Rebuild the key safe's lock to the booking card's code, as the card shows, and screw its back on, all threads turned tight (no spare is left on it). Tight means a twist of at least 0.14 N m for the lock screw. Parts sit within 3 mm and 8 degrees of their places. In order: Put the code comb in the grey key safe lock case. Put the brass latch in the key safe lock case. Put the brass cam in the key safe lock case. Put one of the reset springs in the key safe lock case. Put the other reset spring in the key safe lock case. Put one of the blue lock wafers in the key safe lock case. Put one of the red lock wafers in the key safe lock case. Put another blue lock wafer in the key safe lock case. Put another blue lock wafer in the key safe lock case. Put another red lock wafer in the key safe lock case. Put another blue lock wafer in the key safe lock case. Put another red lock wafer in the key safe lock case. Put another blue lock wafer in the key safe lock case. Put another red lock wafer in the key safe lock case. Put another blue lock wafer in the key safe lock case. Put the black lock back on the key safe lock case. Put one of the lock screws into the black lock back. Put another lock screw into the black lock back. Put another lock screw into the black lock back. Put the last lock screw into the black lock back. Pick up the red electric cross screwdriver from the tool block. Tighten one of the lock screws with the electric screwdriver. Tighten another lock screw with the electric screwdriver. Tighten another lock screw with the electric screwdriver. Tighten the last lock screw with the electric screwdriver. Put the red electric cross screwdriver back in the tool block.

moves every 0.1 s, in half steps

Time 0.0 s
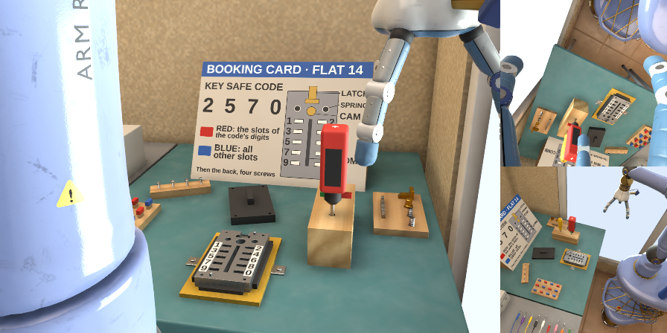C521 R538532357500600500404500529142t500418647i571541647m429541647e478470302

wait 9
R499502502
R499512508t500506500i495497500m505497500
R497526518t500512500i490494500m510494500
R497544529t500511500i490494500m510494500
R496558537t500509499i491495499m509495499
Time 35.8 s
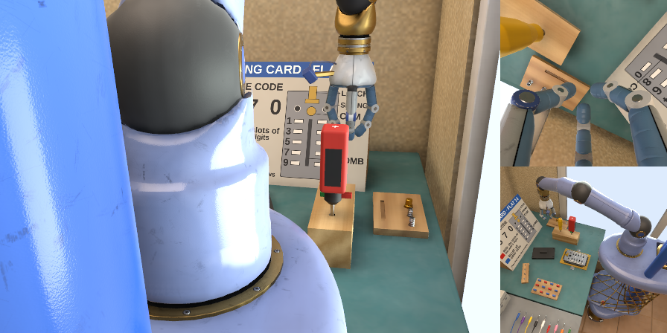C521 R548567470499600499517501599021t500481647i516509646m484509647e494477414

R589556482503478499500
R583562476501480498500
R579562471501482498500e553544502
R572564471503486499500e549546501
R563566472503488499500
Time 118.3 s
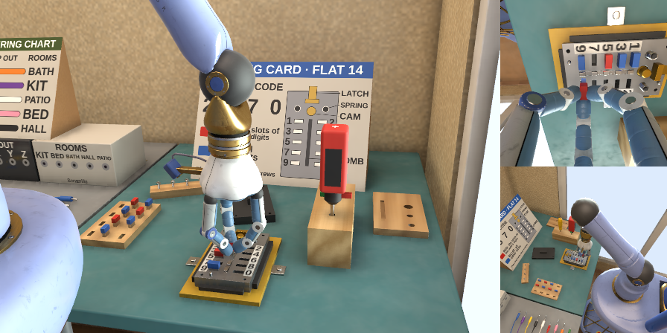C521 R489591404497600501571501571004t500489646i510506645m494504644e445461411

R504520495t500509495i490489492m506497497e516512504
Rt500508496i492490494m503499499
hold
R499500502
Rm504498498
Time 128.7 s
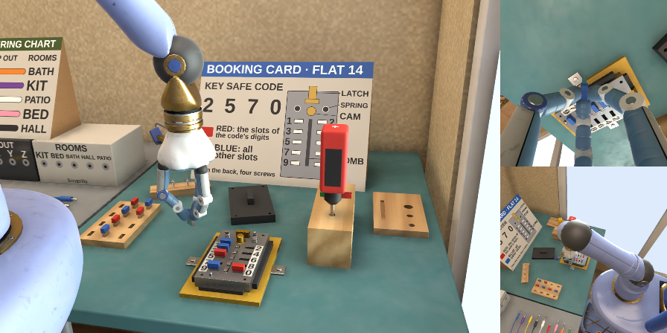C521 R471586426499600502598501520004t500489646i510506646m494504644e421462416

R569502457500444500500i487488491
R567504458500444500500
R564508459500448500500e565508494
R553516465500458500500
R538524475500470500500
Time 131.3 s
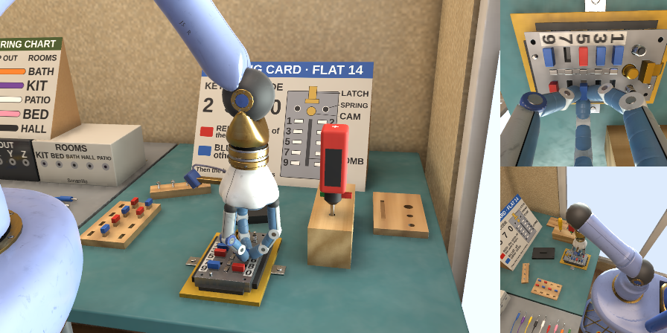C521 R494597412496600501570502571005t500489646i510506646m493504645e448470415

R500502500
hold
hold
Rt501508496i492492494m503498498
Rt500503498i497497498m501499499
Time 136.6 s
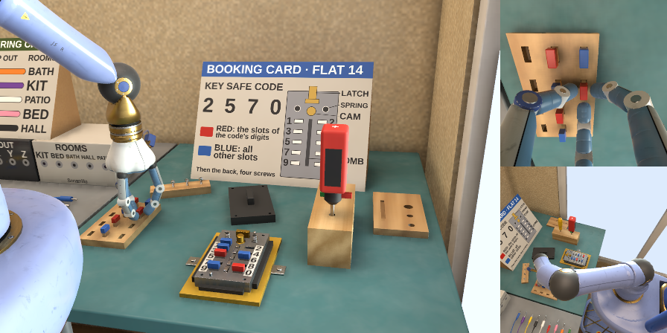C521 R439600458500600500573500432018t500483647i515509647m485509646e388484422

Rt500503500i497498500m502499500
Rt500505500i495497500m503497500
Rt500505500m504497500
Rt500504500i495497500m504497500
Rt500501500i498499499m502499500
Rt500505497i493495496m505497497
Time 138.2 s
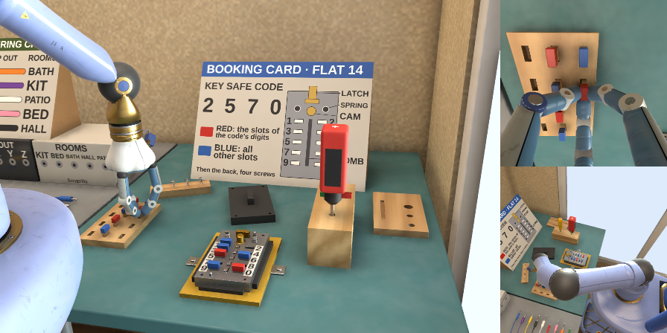C521 R439599458500600500573500432005t500489646i510507646m492504644e388483421

R512464492499492502500
R526464485500480500500
R544470472500466500500e525472497
R556474462500454500500e537470500
R565480457500448500500t500510495i489489492m507496496e551470501
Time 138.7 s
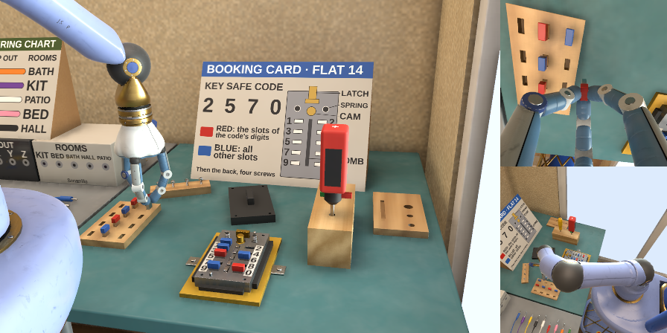C521 R447590452500600501587501450005t500489646i510507646m492504644e394475420

R568484454500446500500t500511494i488488491m509495495e558470502
R568486454500444500500t500512494i486487490m510494494e560472501
R568488454500444500500e563476500
R570490455500444500500t500512493
R570492455500444500500m509495494
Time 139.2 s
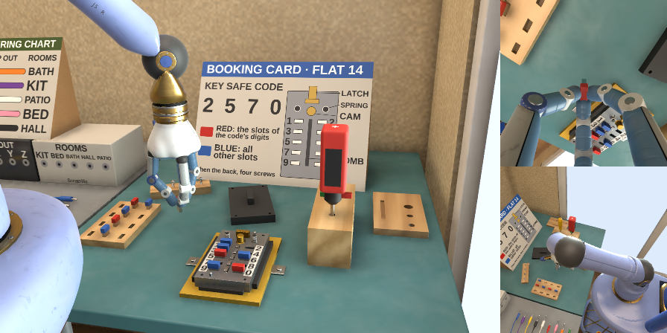C521 R465587440499600502600501498004t500489646i510506646m493504644e410468420

R568496454500444500500
R568498454500444500500
R568500454500444500500
R568502454500444500500e568498493
R566506455499446502500e565504494
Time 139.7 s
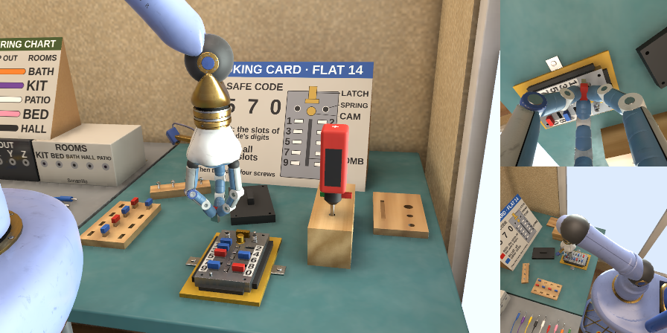C521 R483587428498600501588501548004t500489646i510506646m493504644e429465417

R561510460500450500500i487486490m508495495e563508493
R547518469500462500500
R532524480500474500500
R516524492t500511495i489488492m506497497
R504520495500496500500t500509495i491490493m503498498
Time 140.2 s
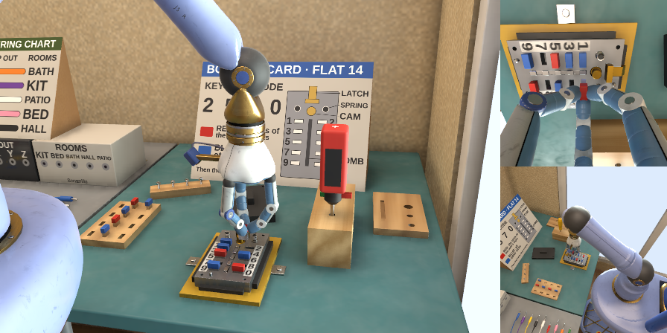C521 R494592421497600501569502572004t500489646i510506646m493504644e442468417

R499512497
Rt500510495m503498498
Ri491489493
hold
R502498501
R504500500
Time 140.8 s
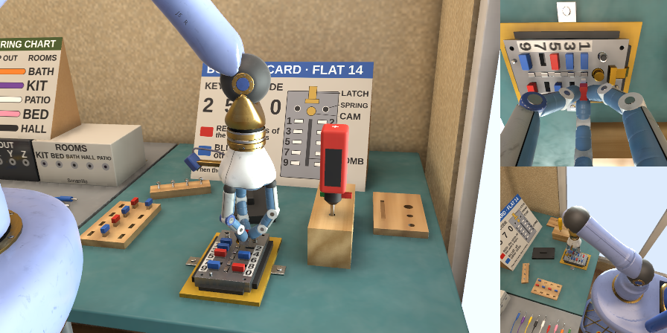C521 R494593421497600501569502572005t500489646i510506646m493504644e443469417

R509502499500498500500
R509504499
R507504499502498501500
R504506500
R504506500
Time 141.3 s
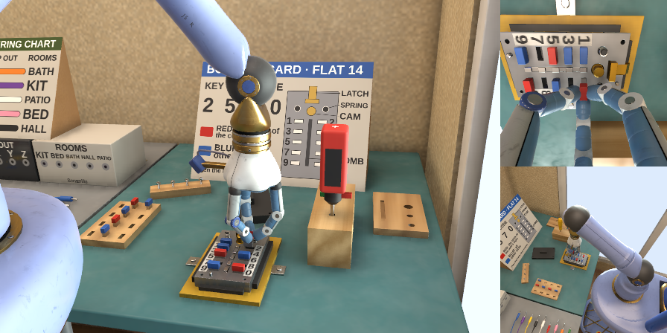C521 R496594421497600501568501573005t500489646i510506646m493504644e445470417

R503506499
R500504500
Rm502498499
R500502500
hold
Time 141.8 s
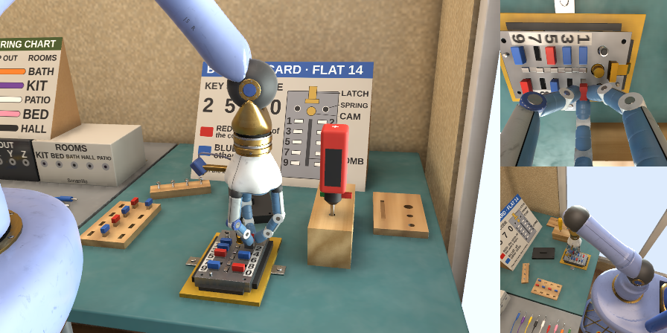C521 R496595421497600501568501573005t500489646i510506646m492504645e446471417

R500500500
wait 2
Rt500509496i492492495m502499499
Rt500503498i497496498m501500499
Rt500499500i501500500m499500500
Ri501500500m499500500
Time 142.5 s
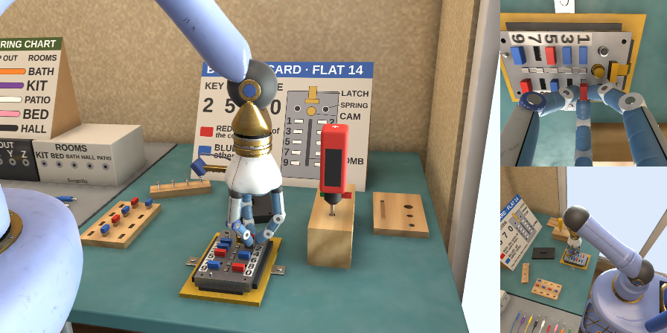C521 R496595421497600502568501573007t500487646i511506647m492504645e446471417

Rt500498500i502501500m498501500
Rt500498499m497502500
Rt500496499i503501499m497502500
Rt500497500
Ri503501500m497502501
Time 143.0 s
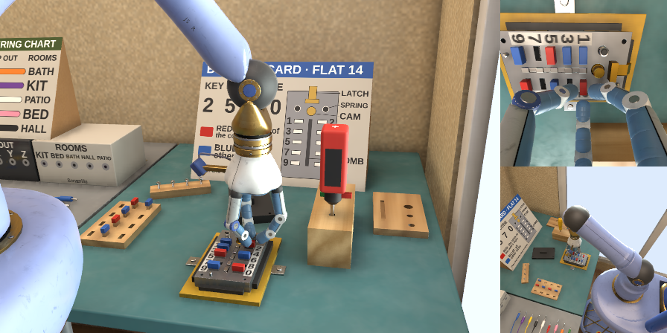C521 R496595421497600502568501573014t500483646i514508646m489506645e446471417

Rm497502502
Ri501501501m497502502
hold
hold
R500492500t500499500i499500500
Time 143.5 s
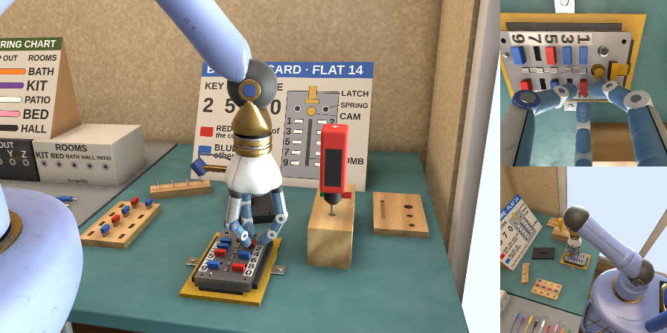C521 R496595421497600502568501573018t500483646i515508647m485508647e446471417

R497484501500502500500t500500501
R486476503500508500500
R474470507498518499500t500501500
R452470513499530497500
R432478518498542499500
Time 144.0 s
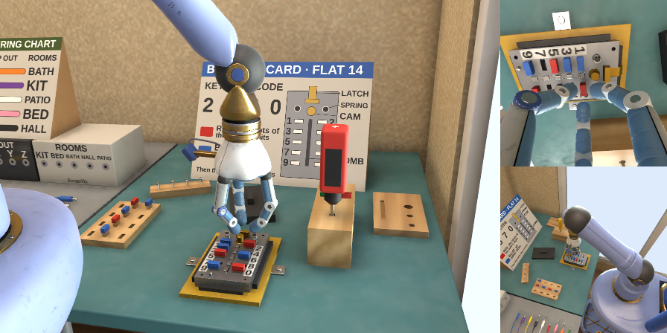C521 R493590422497600501575501567018t500483647i515508647m485508647e439466416

R420482521500552500500e419482504
R414486526500556500500
R410490524498556499500
R411492522498558499500
R412494525500558500500
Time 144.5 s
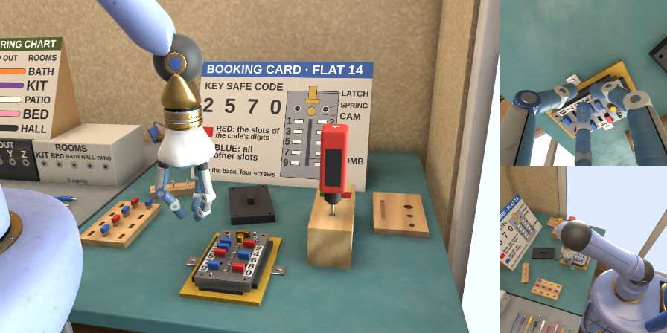C521 R468586428500600502598500519018t500483646i514508647m485508647e417462416

R412496525500556500500
R412500525498558499500e413508491
R411502522497558501500e412514488
R412504525499556502500
R415508524500556500500
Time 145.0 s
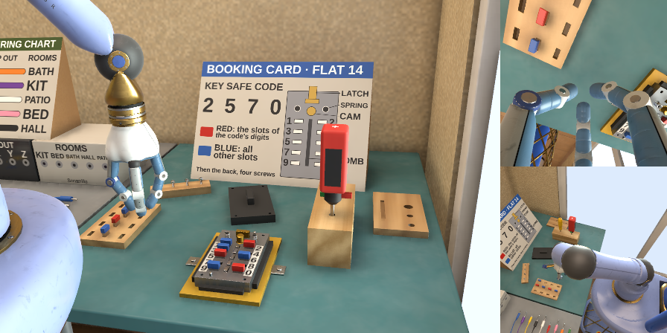C521 R447586434500600501596500472018t500483646i514508647m485508647e394463412

R415512524500556500500
R422516522500552500500
R439522516499540502500
R459528511499526502500e469530502
R480526507500514500500
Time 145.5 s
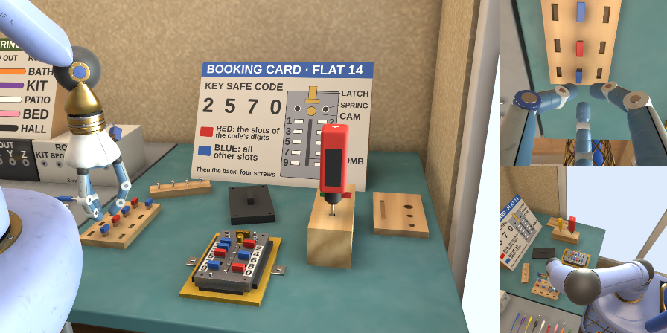C521 R427591440500600499574499433018t500483646i514508647m485508647e380469409

R493520501
R500510500
hold
hold
hold
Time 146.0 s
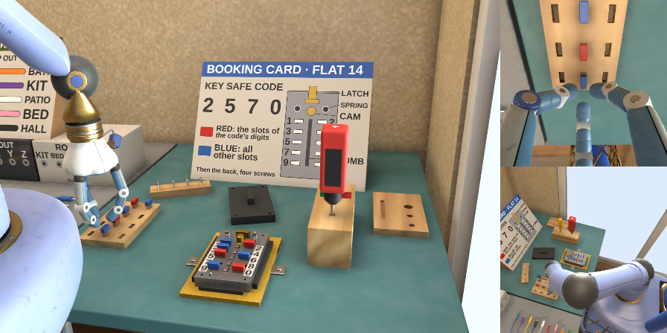C521 R426594440501600500573499432018t500483646i514508647m485508647e379471410

R501510498502500501500
R501520498502502501500
R501524498
R500520500
R500514500
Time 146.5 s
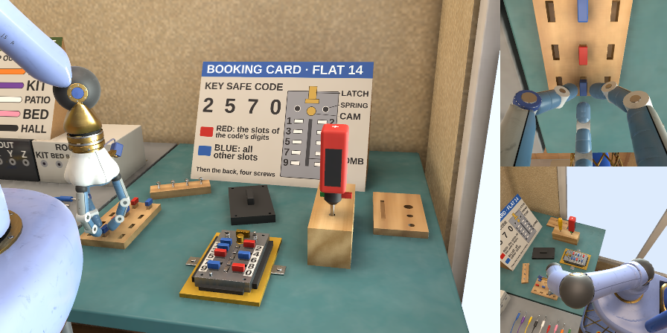C521 R426599440500600500572500431018t500483646i514508647m485508647e381474413

R500510500
hold
hold
hold
Rt500504500i496497500m504498500
hold
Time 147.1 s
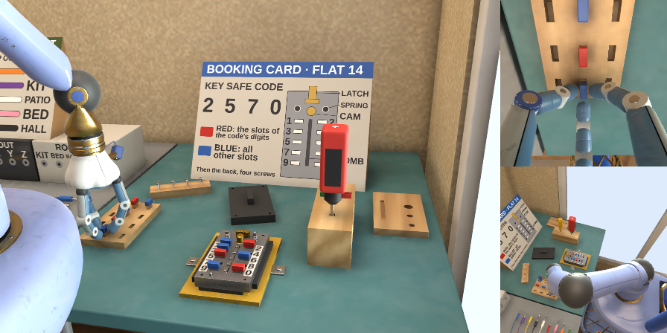C521 R426600440500600500572500431016t500484646i514508647m486508647e381475413

Rt500504500i495497500m505498500
Rt500503500i498499500m502499500
Rt500504498i494496496m506497497
Rt500509495i488493492m511494493
Rt500512493i484490489m514492490
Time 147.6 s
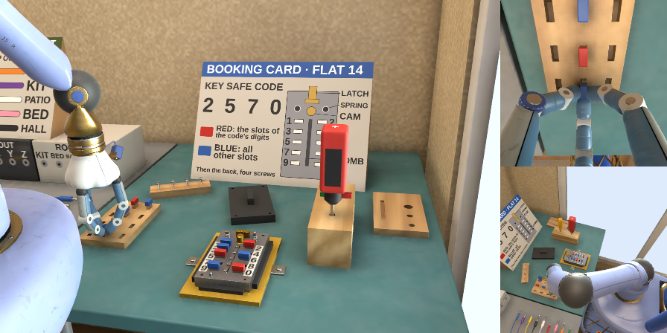C521 R426599440500600500572500431005t500488646i509506646m493504645e381475413

Ri486490491m511493493
Rt500507497i491493495m505497497
hold
Ri492492494
Rt500507496
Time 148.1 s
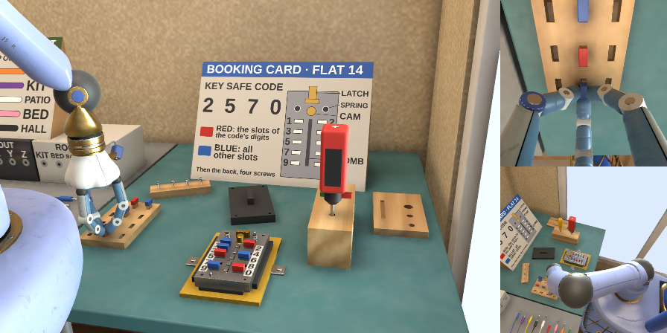C521 R426599440500600500572500431004t500488646i509506646m493504644e381475413

hold
R500492500
R500478500
R508466497500494500500
R520462493500486500500
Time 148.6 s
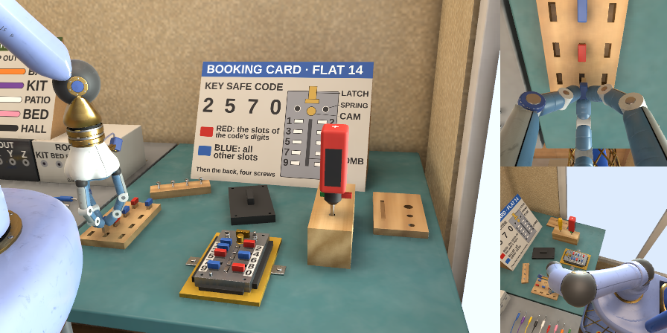C521 R427594439500600501574500433004t500488646i509506646m493504644e381471411

R540466486499474502500
R560472479499460502500e543476507
R575478474500450500500t500508496i492491494
R580482472500446500500t500509495i490490493m507496496
R583484471500444500500t500511495i489489492m509495495
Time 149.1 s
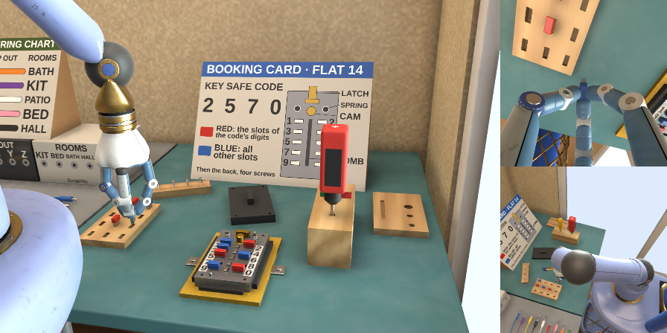C521 R442588434499600501593501463004t500488646i509506646m494504644e394465413

R584488469500444500500t500511494i488488491m509495494
R583490471500444500500e568490513
R583492471500444500500e569496511
R583494471500444500500e572496508
R583496471500444500500e576498505
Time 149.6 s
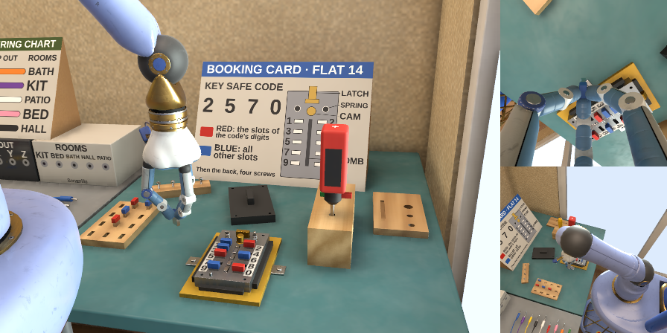C521 R465586426498600501599501514004t500488645i510505646m494503643e413462416

R584498474502444501500e576500503
R585502472502442501500m507496496e577504501
R580504472500444500500
R578508473500448500500
R565516477500456500500
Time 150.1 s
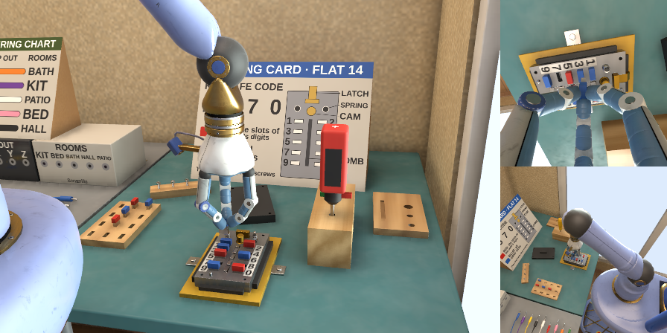C521 R488587418497600501578502563004t500488645i510505646m494504644e434464416

R548524483501468498500
R528526490501480498500
R510522496
R503514499t500510495i490489493m504497498
R500506500t500509496i492490494m502498499
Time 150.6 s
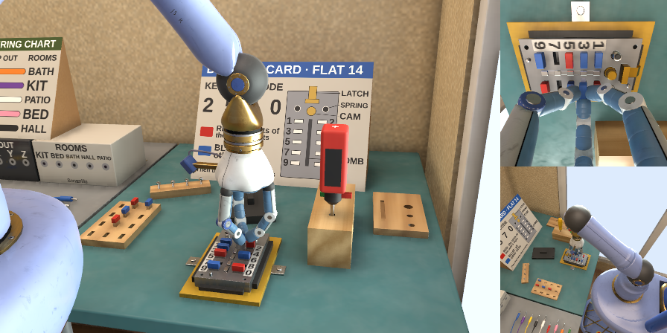C521 R493593417497600501569501572004t500488646i510505646m494504644e443468416

hold
hold
hold
R504500500
R509502499499500502500
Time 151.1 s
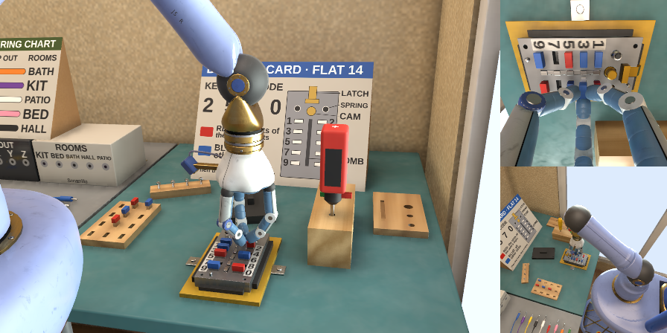C521 R494593417497600501569501572005t500488646i510505646m494504644e443468416

R511504500497500501500
R509504499
R504504500
R503506499
R503506499t501510495m502499499
